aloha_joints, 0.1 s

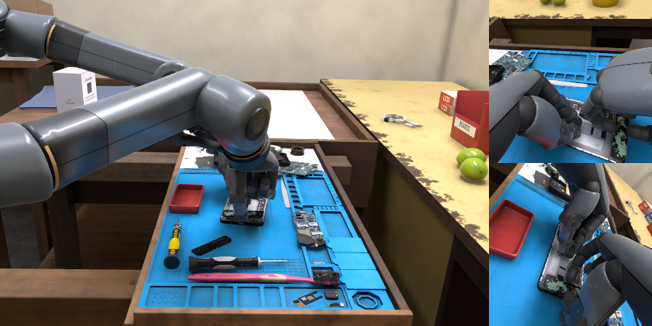R joints 52 32 -35 65 67 -62 -23, 727 -154 17, 1 0 -100, 68 74 1, 5, tips 16 28 109, 25 55 109, 6 45 64, -14 43 57. L joints 83 10 -100 20 -60 37 -143, 745 -93 21, -10 -48 -87, -98 -11 18, 0, tips 16 -39 124, 24 -49 124, 6 -47 120, -13 -42 61. Torso joints 496. Camera 451 -746 353, 39 85 -36, 91 -40 3
[1.452, 0.176, -1.744, 0.356, -1.046, 0.646, -2.494, 0.00, 0.016, -0.039, 0.124, 0.024, -0.049, 0.124, 0.006, -0.047, 0.120, -0.013, -0.042, 0.061, 0.912, 0.566, -0.610, 1.137, 1.166, -1.089, -0.404, 0.05, 0.016, 0.028, 0.109, 0.025, 0.055, 0.109, 0.006, 0.045, 0.064, -0.014, 0.043, 0.057, 0.496]

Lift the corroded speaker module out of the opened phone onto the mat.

[1.432, 0.153, -1.740, 0.322, -1.037, 0.652, -2.520, 0.00, 0.016, -0.043, 0.122, 0.024, -0.052, 0.125, 0.006, -0.051, 0.123, -0.013, -0.041, 0.062, 0.919, 0.565, -0.609, 1.130, 1.169, -1.095, -0.406, 0.00, 0.019, 0.040, 0.103, 0.024, 0.045, 0.104, 0.006, 0.045, 0.063, -0.013, 0.043, 0.056, 0.495]
